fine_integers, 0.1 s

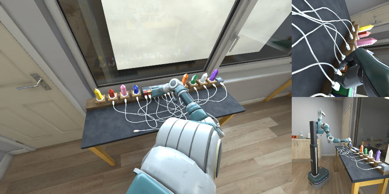R 338 -589 63, 38 -33 -86, 68 73 2, 4, tips 16 34 124, 16 62 126, 7 45 64, -10 43 57, -22 42 52. Base. Head -58 48. Camera 92 -72 695, 36 -56 -75, -84 -54 0
33837,-58940,6337,9781,24465,-2322,422,1628,3426,12445,1563,6193,12574,693,4504,6387,-1007,4313,5684,-2211,4168,5182,0,0,0,-10050,8385

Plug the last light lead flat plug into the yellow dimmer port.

33968,-59097,6368,9785,24449,-2338,0,1628,4326,12145,1663,5193,12274,691,4508,6406,-1036,4263,5601,-2120,4159,5148,-4,-7,0,-10042,8385
